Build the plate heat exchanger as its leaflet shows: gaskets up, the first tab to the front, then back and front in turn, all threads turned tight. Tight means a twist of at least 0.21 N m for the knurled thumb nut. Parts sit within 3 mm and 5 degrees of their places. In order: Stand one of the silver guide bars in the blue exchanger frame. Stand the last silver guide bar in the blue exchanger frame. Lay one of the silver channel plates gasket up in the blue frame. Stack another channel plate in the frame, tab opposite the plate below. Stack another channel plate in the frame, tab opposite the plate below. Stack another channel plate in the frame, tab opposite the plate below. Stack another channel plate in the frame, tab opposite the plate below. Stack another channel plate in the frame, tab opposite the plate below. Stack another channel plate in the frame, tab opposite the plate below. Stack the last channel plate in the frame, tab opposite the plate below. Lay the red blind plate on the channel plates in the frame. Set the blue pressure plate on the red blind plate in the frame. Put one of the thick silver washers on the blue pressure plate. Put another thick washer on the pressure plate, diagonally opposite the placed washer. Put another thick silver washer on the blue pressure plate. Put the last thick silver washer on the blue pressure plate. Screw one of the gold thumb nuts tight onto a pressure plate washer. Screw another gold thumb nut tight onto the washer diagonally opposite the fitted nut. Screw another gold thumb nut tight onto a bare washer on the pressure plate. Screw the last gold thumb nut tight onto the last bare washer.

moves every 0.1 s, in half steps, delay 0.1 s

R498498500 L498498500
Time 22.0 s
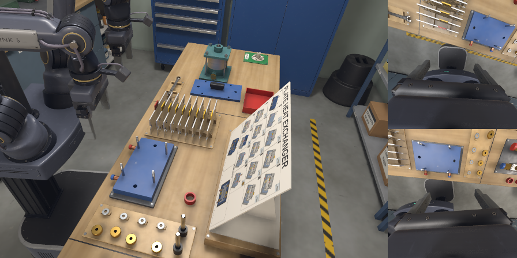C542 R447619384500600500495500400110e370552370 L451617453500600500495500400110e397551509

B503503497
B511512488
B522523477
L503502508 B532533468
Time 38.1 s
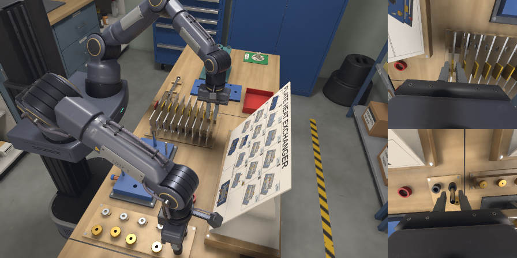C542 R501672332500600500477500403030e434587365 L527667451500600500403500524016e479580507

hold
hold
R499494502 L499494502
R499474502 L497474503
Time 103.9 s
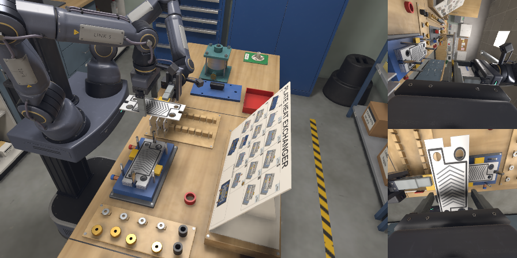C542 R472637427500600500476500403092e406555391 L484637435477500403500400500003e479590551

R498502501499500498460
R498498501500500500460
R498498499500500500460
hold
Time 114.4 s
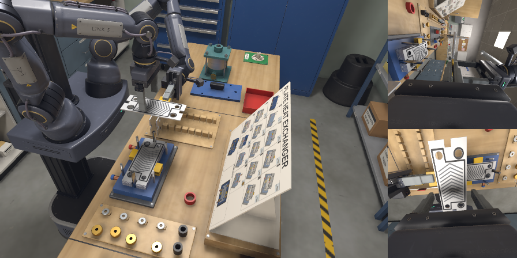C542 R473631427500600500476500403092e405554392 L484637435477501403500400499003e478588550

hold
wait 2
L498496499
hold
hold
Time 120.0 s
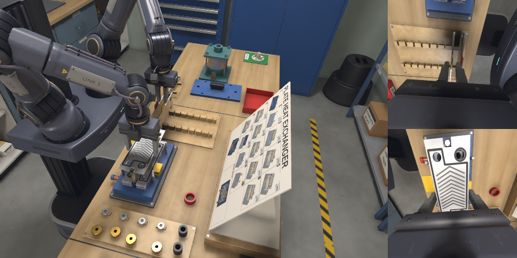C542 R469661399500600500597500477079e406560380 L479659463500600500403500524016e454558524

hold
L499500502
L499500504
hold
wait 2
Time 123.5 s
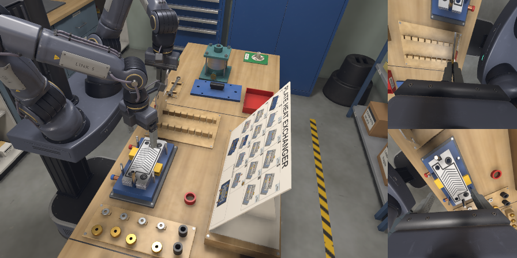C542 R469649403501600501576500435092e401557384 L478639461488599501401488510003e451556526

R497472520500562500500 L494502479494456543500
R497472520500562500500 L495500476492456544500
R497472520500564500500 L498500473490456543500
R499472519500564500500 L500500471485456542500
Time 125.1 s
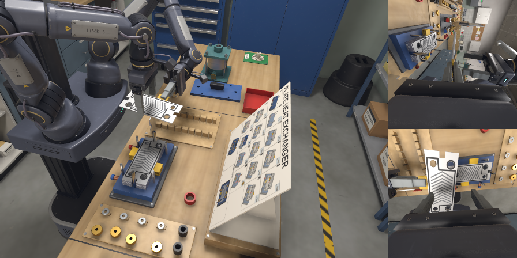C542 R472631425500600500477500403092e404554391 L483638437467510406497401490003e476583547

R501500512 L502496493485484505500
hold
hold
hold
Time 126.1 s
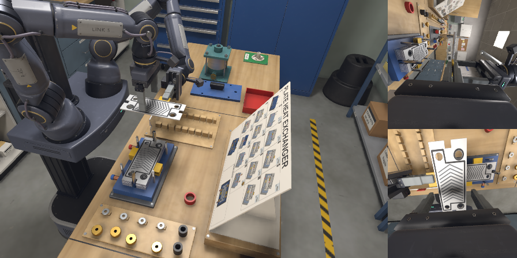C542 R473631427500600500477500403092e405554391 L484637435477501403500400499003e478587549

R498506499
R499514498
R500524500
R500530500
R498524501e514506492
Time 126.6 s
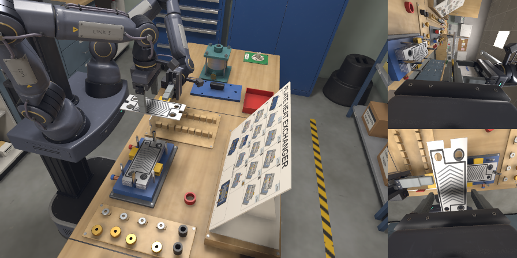C542 R473634427500600500477500403092e406555391 L484637435477501403500400499003e478587549

R498514501 L496498499
hold
R498500501502500499460
R498498501502500499460 L498498501
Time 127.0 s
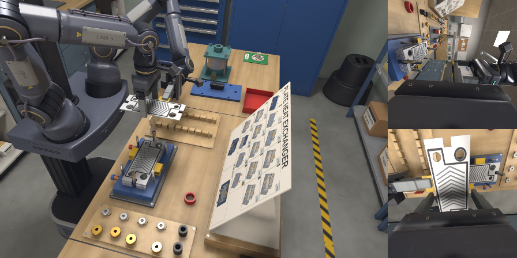C542 R473638427500600500477500403092e408556390 L484637435477501403500400499003e478587549

R498500499500500500460
hold
R498498501500500500460
R498498501500500500490
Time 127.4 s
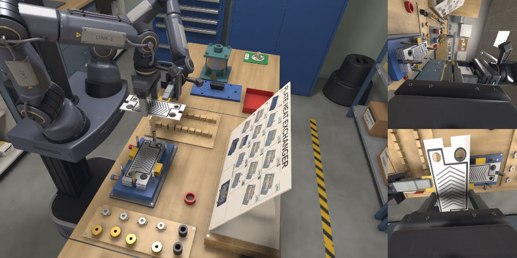C542 R473638427500600500477500403079e408556390 L484637435477501403500400499003e478587549

R498498501500500500490 L498498501499500498513
R498500501500500500490
hold
hold
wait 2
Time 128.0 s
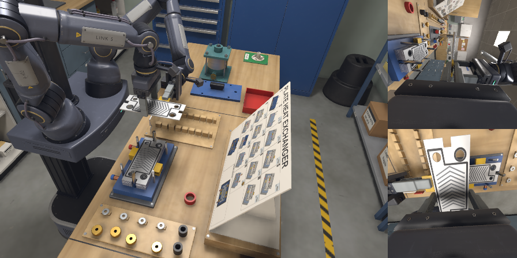C542 R473638427500600500477500403079e408556390 L484637435477501403499400500014e478587549

L499500502
R498498499 L502500514
R497500497 L504500526
R497504490500502500500 L505500538502502499500
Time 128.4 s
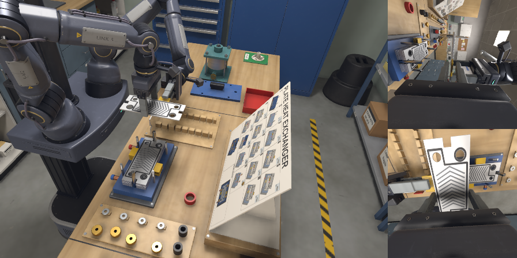C542 R473638427500600500477500403079e408556390 L484637436477500403499400500016e478587550

R497510482500508500500 L502500543506506498500
R494518473500526500500 L495508533517518495500
R494522466500544500500 L483514522529530491500
R494522466500556500500 L475520516536538487500
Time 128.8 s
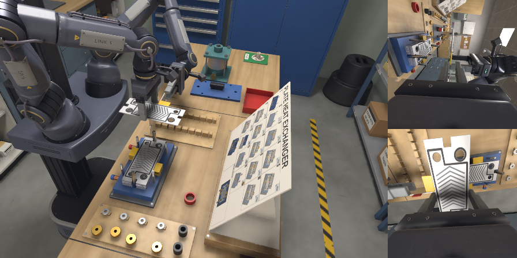C542 R472641422500600501464500407079e406555389 L485639445468510406496400491016e473580549

R494522466499562498500 L472524519539544482500
R494522466499566498500 L473526521541546477500
R496522466500566500500 L475524522540546474500
R494522466500564500500 L476524524535546471500
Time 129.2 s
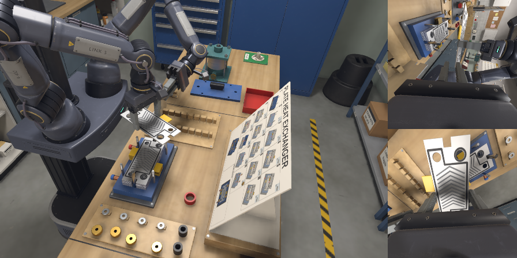C542 R472647415500600501426501433079e405555389 L480644449445540426476408468016e471573539

R494524464498564501500 L477524528534546467500
R494526466500564500500 L479522527529546464500
R495532470500566500500 L481522527529548462500
R496538478500564500500 L485522525524546460500
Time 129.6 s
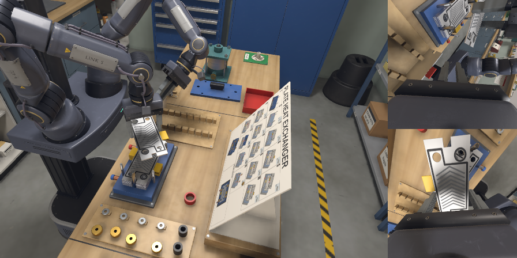C542 R471652408500600501403500474079e405555389 L476649454439568459443427463016e468568530

R497542484498562501500 L486522525521546458500
R498532492498554499500 L486520525519546457500
R498520499499542498500 L488520524514546454500
R496508501500524500500 L490518522509546453500
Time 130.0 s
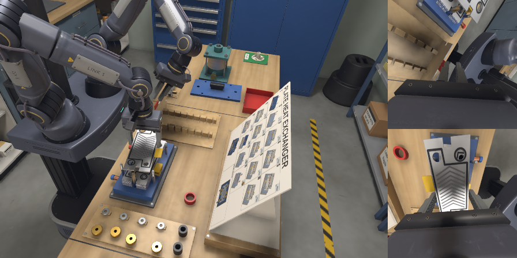C542 R470660404500600500401500517079e408556389 L473654459456589489414454479016e462563524

R498502501500508500500 L492516521505544455500
L493516519502544456500
L494514514498542459500
L497508509499534467500
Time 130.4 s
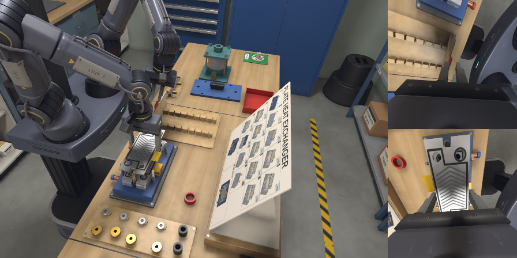C542 R470661404500600500403500523079e409556389 L472657464486599501401486509016e453558525

L498504507498522478500
R499498502 L499502502499510488500
hold
hold
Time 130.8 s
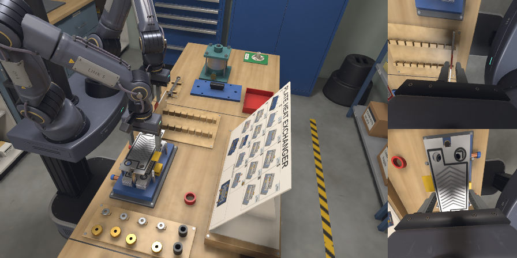C542 R470661404500600500403500523079e409556389 L472658464500600500403500523016e450556526

hold
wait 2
R499496502 L499500504
hold
hold
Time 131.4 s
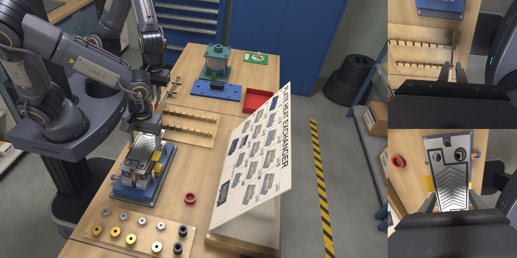C542 R470661405500600500403500523079e409556389 L472659465500600500403500523016e450556526

R498498501
hold
L498500501
R498502501 L498508499
R498508501 L499520496
R498514501 L499532498498502501500
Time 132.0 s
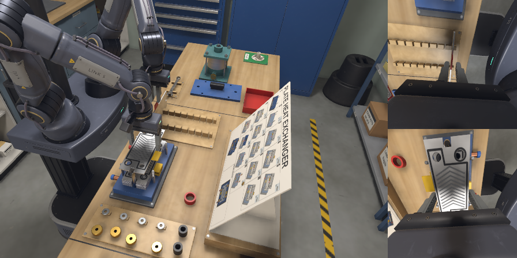C542 R470662405500600500403500523079e409556389 L472660464500600500403500523016e451556525

R500518500 L500536500
R498528501 L499528502
R498534501 L498516501
R498536501
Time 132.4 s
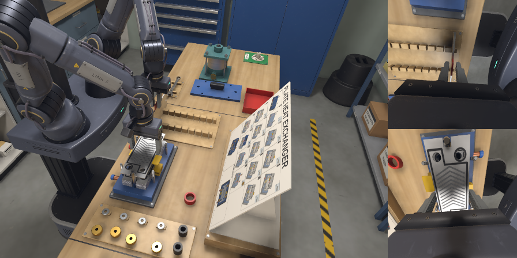C542 R470667405500600500403500523079e412557389 L472667464500600500403500524016e454558523

R498530501e522512491
R498522501
R498512501
R499504502
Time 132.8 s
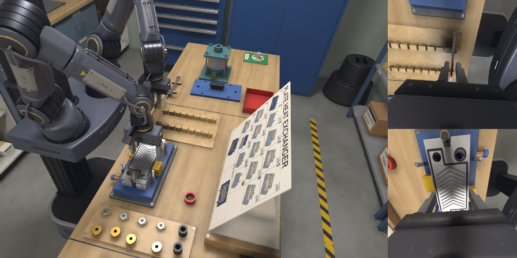C542 R470673404500600500403500523079e417559387 L472667464500600500403500524016e455558522

hold
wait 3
R498498501500500500513 L498500501500500500484
hold
hold
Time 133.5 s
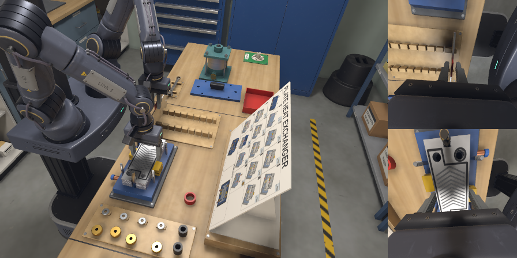C542 R470674405500600500403500523079e417559388 L472667464500600500403500524016e455558522

hold
hold
hold
hold
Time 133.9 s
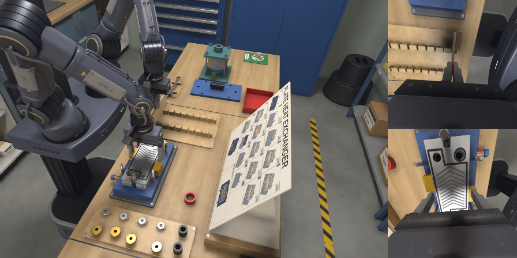C542 R470674405500600500403500523092e417559387 L472667464500600500403500524003e455558522

hold
R498486501 L499486502
R498464501 L499464502
R499436502499492498500 L498430501
R497412505500480500500 L498400501
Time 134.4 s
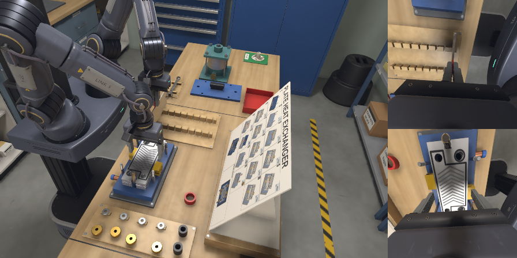C542 R470669405500600500403500523092e415558388 L472662464500600500403500524003e453557524

R498408507500462500500 L498390499501496502500
R498428509500448500500 L498406499502492506500
R499452511500440500500 L498436494503484516500
R497466511500438500500 L500466487503472530500
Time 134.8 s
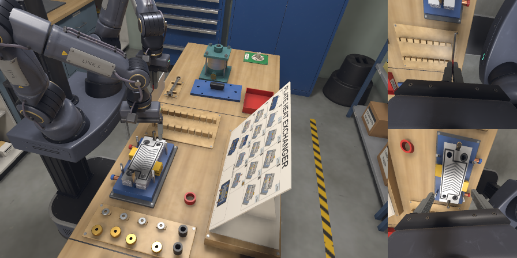C542 R470652406501600500400501492092e404555389 L472641464497600500402497519003e445554530

R497470511500436500500 L501490483503462539500
R498472513500436500500 L502500479500458542500
R498472513498438501500 L501502475496456543500
R498472513498438501500 L503502474492454544500
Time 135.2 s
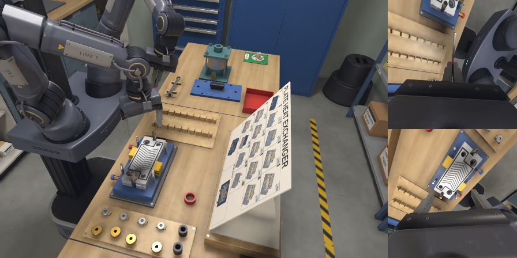C542 R470646408501600500414501448092e401554389 L472639460469595497405469492003e452557526

R498472513500436500500 L504500472488456545500
R495472512501438502500 L506498471485458542500
R497470511500438500500 L507498469483456541500
R498472513500440500500 L509498468478456538500
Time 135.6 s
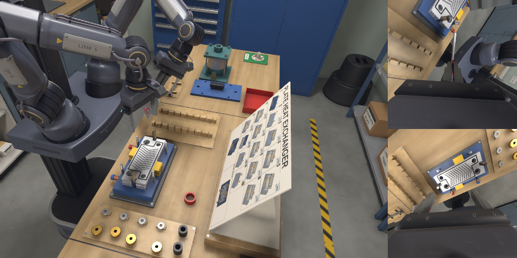C542 R470639411500600500452500412092e399554390 L474640452443577471431436466003e463564526

R496472514500450500500 L510496470475456536500
R498472513500468500500 L512496469473456535500
R499474517500484500500 L514496469470456532500
R500476523 L516494468467456531500
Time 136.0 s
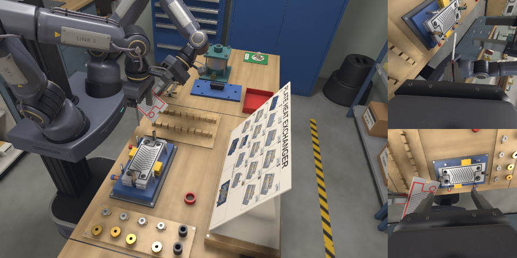C542 R470634414500600500475500403092e398554390 L476639446439556443459417463003e467567531

R503482530 L518494470464456527500
R505490538 L519494472461456524500
R506496542 L521494473461456522500
R506498542 L522494475460456518500
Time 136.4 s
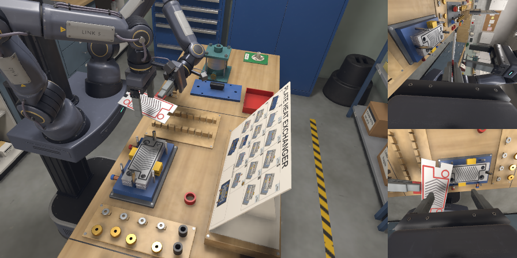C542 R471631420500600500477500403092e400554390 L480638439455525414488403478003e471574539

R505500532 L517494480466464512500
R502500522 L511494486475474507500
R501498512 L504494493485486505500
R499498504 L499496498492494502500
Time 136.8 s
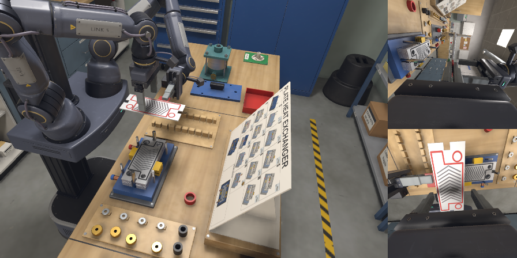C542 R472631427500600500477500403092e404554391 L484638435476502403500400498003e477584547

R498500501 L498498499
hold
hold
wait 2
L496496499
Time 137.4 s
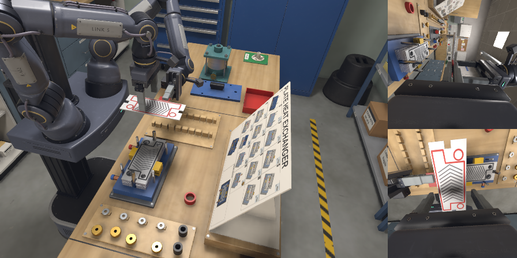C542 R473631427500600500477500403092e405554391 L484637435477500403500400500003e478586548

R498500499
L498498499
hold
hold
R499506502
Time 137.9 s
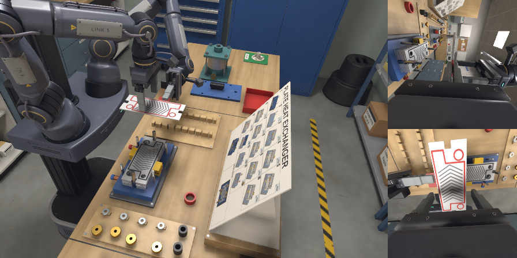C542 R473631427500600500477500403092e405554391 L484637435477500403500400500003e478586548

R499514502e513506494
R500524500
R498528501
R498522501
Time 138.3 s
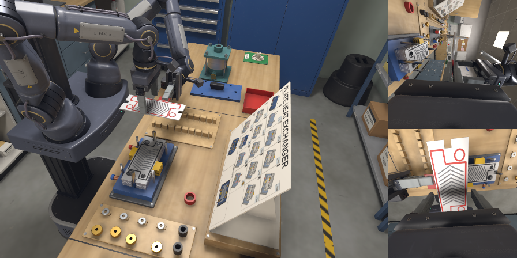C542 R473635427500600500477500403092e406555390 L484637435477500403500400500003e478586548

R498514501
hold
R498500501500500500460
R498498501500500500460
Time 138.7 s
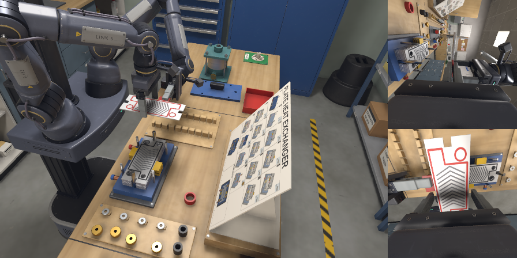C542 R473638427500600500477500403092e408555390 L484637435477500403500400500003e478586548

R498500501500500500460
R498500501500500500460
R498498501500500500490
R498498501500500500490
R498498501500500500490 L498498499499500498513
hold
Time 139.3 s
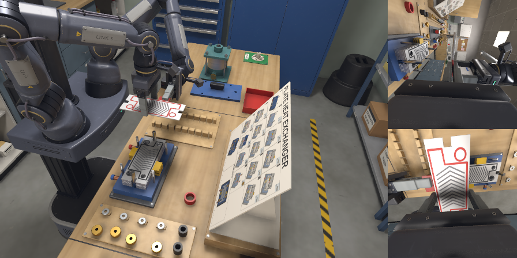C542 R473638427500600500477500403079e408555390 L484637435477500403500400500003e478586548

hold
hold
hold
hold
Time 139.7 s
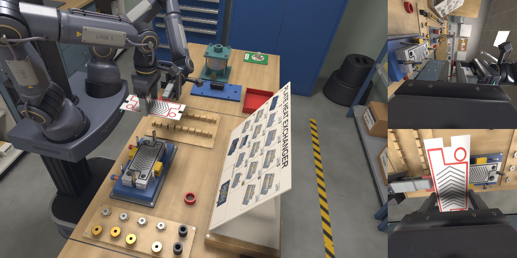C542 R473638427500600500477500403079e408555390 L484637435477500403499400500016e478586548

L499498502
R498500499 L500498515
R496502495 L505500530
R495506485499498498500 L509500545502500499500
R495512474499492498500 L516502554510500499534
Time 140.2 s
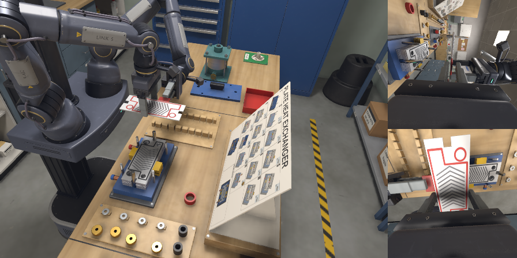C542 R473638427500600500477500403079e408555390 L485637438477500403499400500016e477585550

R494518464500472500500 L528506565526500495500
R494522458500452500500 L542510577541500492500
R493522454500440500500 L554512592555498490500
R493522454500436500500 L562512605561498488500
